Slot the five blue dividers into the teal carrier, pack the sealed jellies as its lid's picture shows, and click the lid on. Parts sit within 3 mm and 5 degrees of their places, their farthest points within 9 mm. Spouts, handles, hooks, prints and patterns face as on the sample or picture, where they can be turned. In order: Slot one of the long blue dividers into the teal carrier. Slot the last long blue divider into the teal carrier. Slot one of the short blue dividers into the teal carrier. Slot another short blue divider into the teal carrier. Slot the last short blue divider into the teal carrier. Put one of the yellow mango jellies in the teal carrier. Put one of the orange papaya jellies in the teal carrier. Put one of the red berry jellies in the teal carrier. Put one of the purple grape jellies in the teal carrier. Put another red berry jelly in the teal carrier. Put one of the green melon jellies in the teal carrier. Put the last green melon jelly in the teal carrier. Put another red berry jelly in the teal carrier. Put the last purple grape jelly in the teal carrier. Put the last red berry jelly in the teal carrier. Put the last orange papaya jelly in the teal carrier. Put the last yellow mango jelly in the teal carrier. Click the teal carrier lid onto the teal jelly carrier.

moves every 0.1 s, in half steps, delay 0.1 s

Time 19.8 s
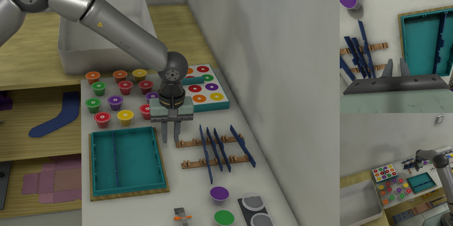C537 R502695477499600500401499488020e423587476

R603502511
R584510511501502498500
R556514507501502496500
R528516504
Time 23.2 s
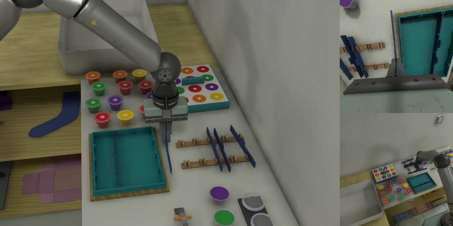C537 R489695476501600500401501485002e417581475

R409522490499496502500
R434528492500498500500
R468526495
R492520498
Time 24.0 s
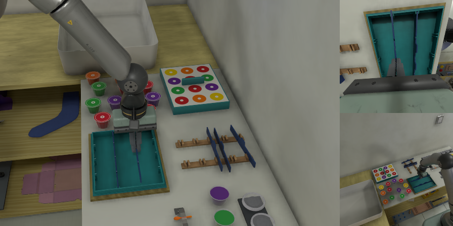C537 R475702474500600500401500483002e413577475

hold
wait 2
R500504500
R500510500
R500516500
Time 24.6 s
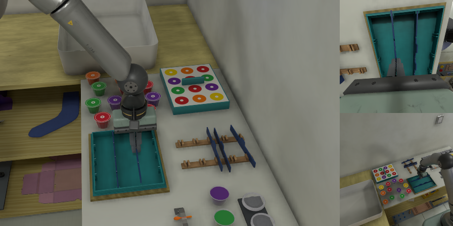C537 R475702475500600500401500483002e413577475

R500520500
R500520500
R500520500
R500518500
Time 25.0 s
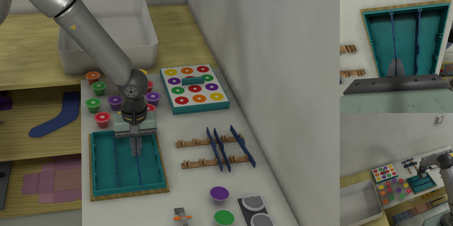C537 R475706475500600500401500483002e415579475

R500514500
R500516500
R500522500
R500516500
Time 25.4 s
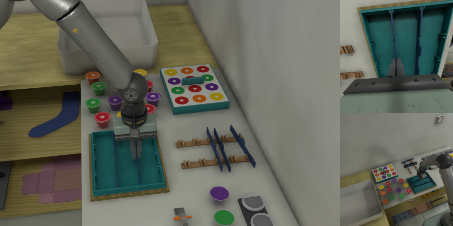C537 R475708475500600500401500483002e417581476

R500506500
hold
R500504500
hold
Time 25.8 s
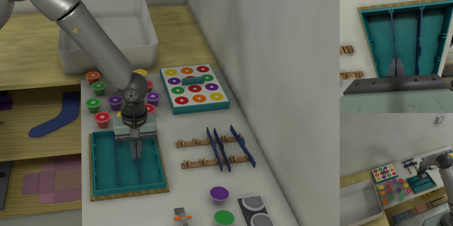C537 R475708475500600500401500483002e416581476

hold
R500504500500500500512
hold
hold
hold
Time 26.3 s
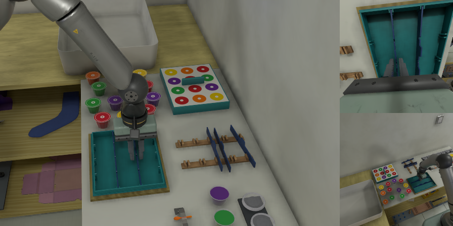C537 R475709474500600500401500483014e417581476

R500492500
R500478500
R510458503
R529440506
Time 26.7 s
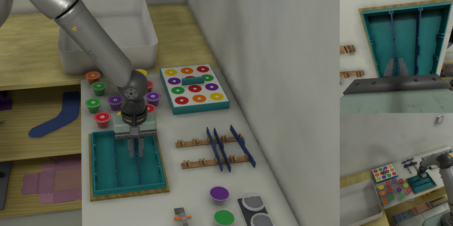C537 R475706475500600500401500483014e415580475

R555442511e500498494
R581464514
R597484516
R601494517
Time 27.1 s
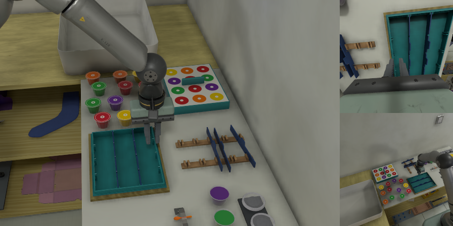C537 R489696477500600500401500483014e416580475

R601496517
R601500517
R603500518
R603500518
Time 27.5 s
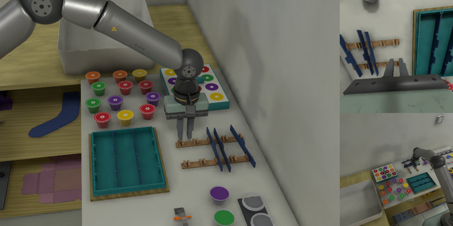C537 R511695481499600500401499483014e428594477

R591504516
R571510513
R545512508
R522514504
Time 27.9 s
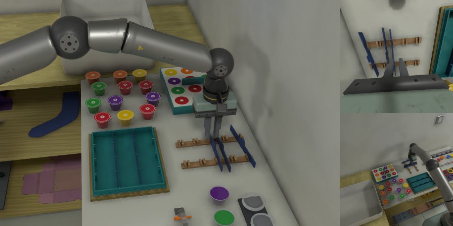C537 R529697484499600500401499483014e442620476

R506508502
R502502501
hold
hold
hold
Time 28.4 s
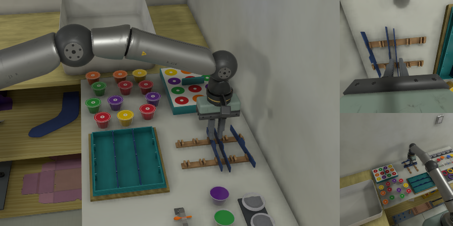C537 R530698484500600500401500483014e442621476

R500518500
R500536500
R500540500
R500532500
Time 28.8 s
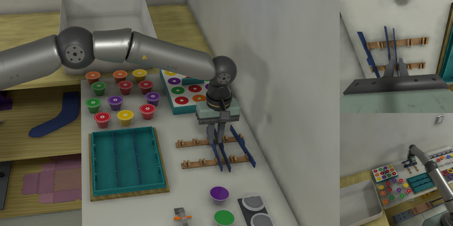C537 R530704484500600500401500483014e443624476

R500518500
R500508500
hold
hold
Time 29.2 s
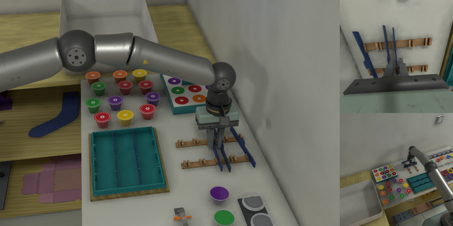C537 R530706485500600500401500483014e443625476

R500500500500500500486
hold
hold
hold
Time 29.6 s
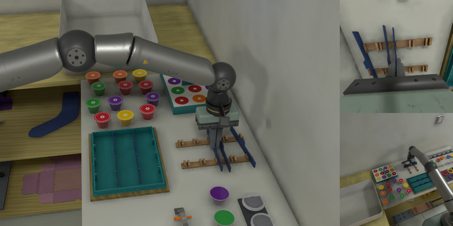C537 R530706485500600500401500483002e443625476

R500496500
R500482500
R498464499500498500500
R489444495500490500500
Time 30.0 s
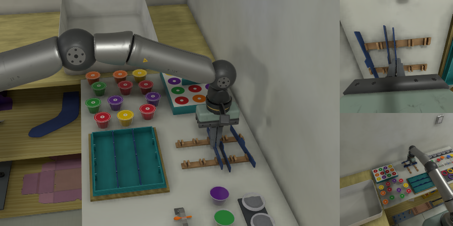C537 R530704485500600500402500483002e443624476

R478434490500482500500
R463450484500474500500
R451478481500466500500
R448494479500462500500
